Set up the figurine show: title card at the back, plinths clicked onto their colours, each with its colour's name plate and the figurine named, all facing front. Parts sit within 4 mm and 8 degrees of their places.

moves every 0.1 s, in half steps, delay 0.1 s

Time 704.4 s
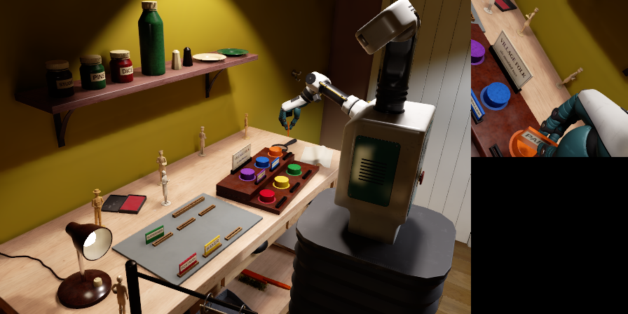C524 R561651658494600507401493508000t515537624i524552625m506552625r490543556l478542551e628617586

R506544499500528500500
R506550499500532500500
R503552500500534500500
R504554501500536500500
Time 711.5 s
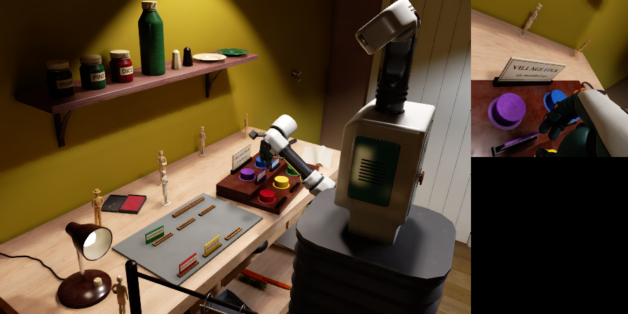C524 R535667600499600507476493597017t514531624i524562625m506562625r490540566l478539559e592667534

B497499518
B495498527
B494498535
B493497544
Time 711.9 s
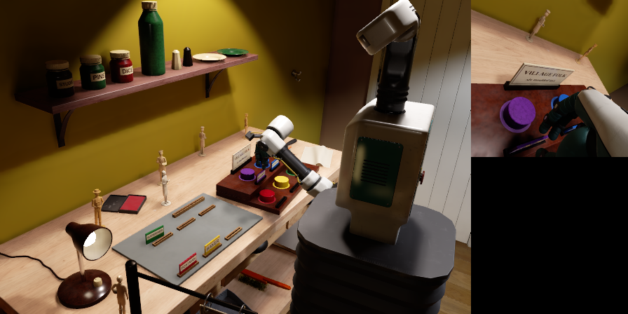C524 R528667597498600507470493595017t514531624i524562625m506562625r490540566l478539559e590667533

B491497552
B490496559
B490496564
B489495570
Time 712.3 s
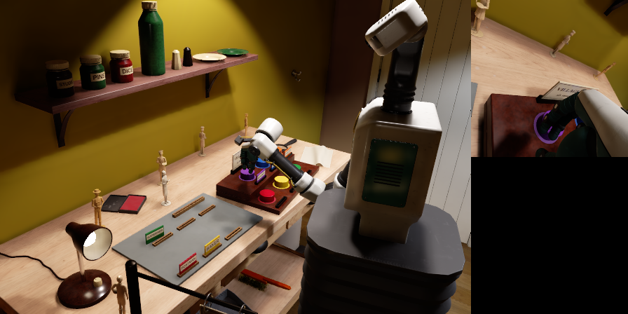C524 R513667585497600507456493589017t514531624i524562625m506562625r490540566l478539559e583667532

B488495576
B487495580
B487495581
B486495583
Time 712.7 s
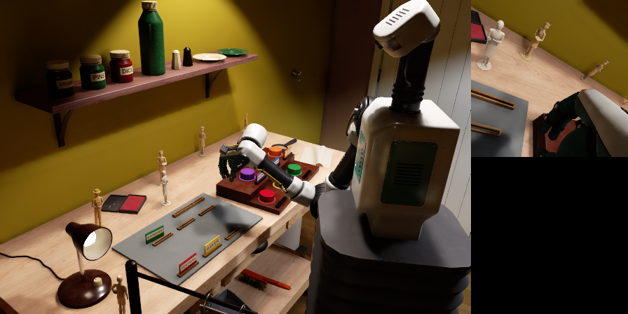C524 R495667565496600506437493577017t514531624i524562625m506562625r490540566l478539559e575667529

B486494585
R501496498 B487494584
B487494582
B487495581
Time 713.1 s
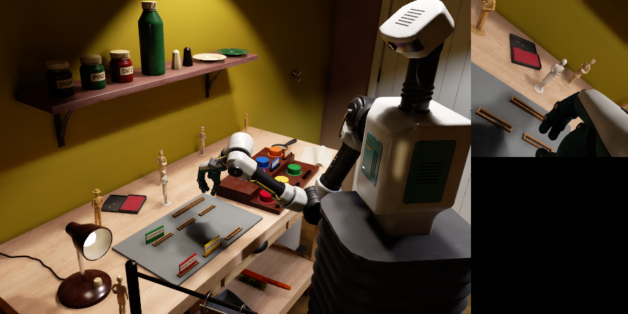C524 R481667539494600505420493559017t514531624i524562625m506562625r490540566l478539559e566667524

B487495578
B488496574
B489496570
B490496563
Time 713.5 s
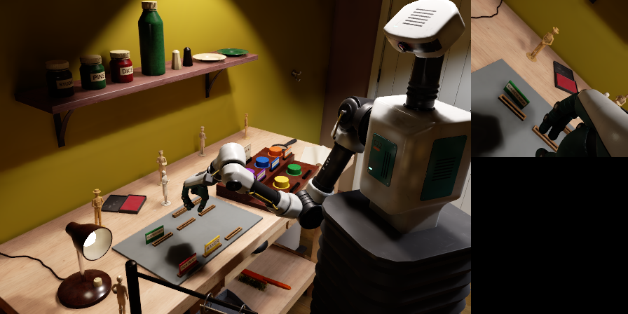C524 R473667512493600503409493540017t514531624i524562625m506562625r490540566l478539559e561667517

B491496557
B492497549
B493497541
B495498533
